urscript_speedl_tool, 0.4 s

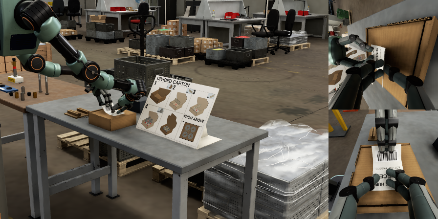R -248 641 2200, -55 64 53, 69 0 72, 11, tips 0 -15 146, 12 14 146, -12 12 145. L -298 631 2264, 53 67 -52, -47 74 47, 0, tips 0 8 145, 12 -6 146, -12 -6 146. Base. Camera 1548, 0 28 96, 100 -1 0

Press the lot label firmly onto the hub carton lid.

speedl(in_tool([-0.004, -0.001, 0.004, 0.00, 0.00, 0.00]), a=5) # right
rq_move(229) # right
set_thumb([0.000, 0.000, 0.000]) # right
set_index([0.000, 0.000, 0.000]) # right
set_middle([0.000, 0.003, 0.002]) # right
speedl(in_tool([0.001, 0.000, -0.001, 0.00, 0.00, 0.00]), a=5) # left
rq_move(254) # left
set_thumb([0.000, 0.000, 0.000]) # left
set_index([0.000, 0.000, 0.000]) # left
set_middle([0.000, 0.000, 0.000]) # left
set_base([0.000, 0.000, 0.000])
